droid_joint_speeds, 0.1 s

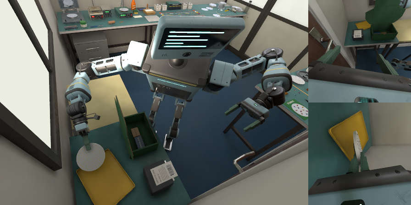R joints 83 68 -57 102 -79 31 -119, 613 -301 97, 63 60 -48, 34 34 87, 7. L joints 91 134 -53 139 -14 41 -83, 333 347 286, 60 -64 -48, -80 -54 -28, 110. Torso joints 336. Base. Camera 829 43 828, -64 -13 -75, -29 95 9

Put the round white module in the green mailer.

[0.03, 0.35, 0.16, 0.28, 0.20, 0.13, 0.05, 1.00, 0.00, 0.00, 0.00, 0.00, 0.00, 0.00, 0.00, 0.00, 0.000, 0.000, 0.000, 0.00]
